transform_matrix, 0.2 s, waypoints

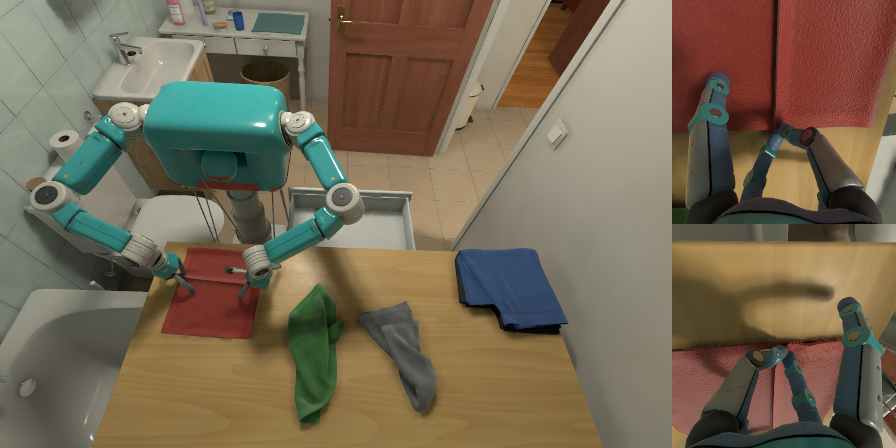R 416 -118 863, -14 14 -98, -69 70 20, 0, tips 0 -5 124, 76 0 122, 0 6 128, -75 0 122. L 432 150 865, -15 -15 -98, -68 -70 21, 0, tips 0 1 123, 77 0 122, 0 -10 123, -83 0 119. Base. Camera 883 376 1881, -57 2 -82, -3 100 4
right matrix: -0.710 -0.689 -0.144 0.416 -0.704 0.696 0.141 -0.118 0.003 0.202 -0.979 0.863; gripper: 0.000; thumb: 0.000 -0.005 0.124; index: 0.076 0.000 0.122; middle: 0.000 0.006 0.128; ring: -0.075 0.000 0.122
left matrix: 0.716 -0.682 -0.148 0.432 -0.698 -0.700 -0.149 0.150 -0.002 0.210 -0.978 0.865; gripper: 0.000; thumb: 0.000 0.001 0.123; index: 0.077 0.000 0.122; middle: 0.000 -0.010 0.123; ring: -0.083 0.000 0.119
base: 0.000 0.000 0.000

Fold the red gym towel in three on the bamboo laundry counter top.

right matrix: -0.709 -0.690 -0.144 0.416 -0.705 0.696 0.138 -0.118 0.005 0.200 -0.980 0.863; thumb: 0.000 -0.014 0.121; index: 0.090 0.000 0.113; middle: 0.000 0.012 0.122; ring: -0.090 0.000 0.114
left matrix: 0.715 -0.683 -0.147 0.432 -0.699 -0.700 -0.147 0.151 -0.003 0.208 -0.978 0.866; thumb: 0.000 0.013 0.122; index: 0.091 0.000 0.113; middle: 0.000 -0.013 0.120; ring: -0.093 0.000 0.112
